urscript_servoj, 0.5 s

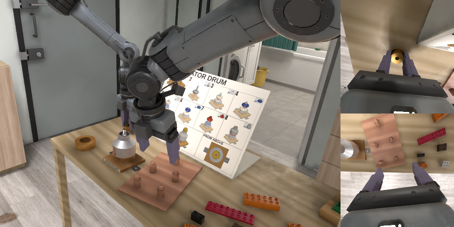R joints 51 64 -106 132 -37 -56 -60, 263 -228 173, 29 5 -96, 18 -98 0, 80. L joints 59 19 -107 60 -52 -13 -46, 470 160 30, 0 0 -100, 5 -100 0, 33. Torso joints 607. Base. Camera -156 -654 537, 67 63 -40, 70 -71 6
servoj([0.8961, 1.1149, -1.8480, 2.3028, -0.6427, -0.9759, -1.0452]) # right
rq_move(39) # right
servoj([1.0257, 0.3237, -1.8597, 1.0414, -0.9163, -0.2269, -0.8005]) # left
rq_move(165) # left
set_torso([0.607])
set_base([0.000, 0.000, 0.0000])

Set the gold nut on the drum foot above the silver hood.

servoj([1.1015, 0.3935, -1.7837, 1.4187, -1.1103, -0.3682, -0.5348]) # left
rq_move(190) # left
set_base([0.000, 0.000, -0.0002])
